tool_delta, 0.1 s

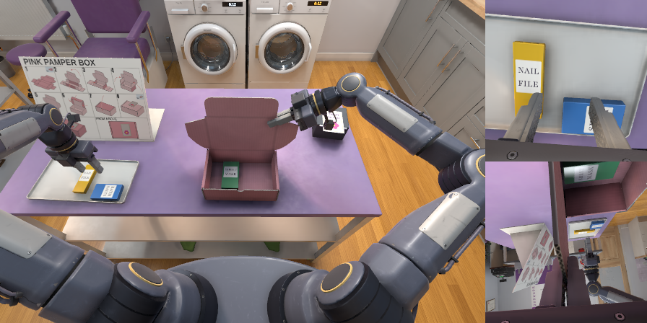R 88 484 481, -86 51 0, -2 -4 -100, 3. L -495 615 400, 0 100 0, 100 0 -5, 50. Base. Head 0 55. Camera 693, 0 82 57, 100 0 0

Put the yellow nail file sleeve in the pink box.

R500500500500500500501 L498451507500500501500 B500500500 E501499
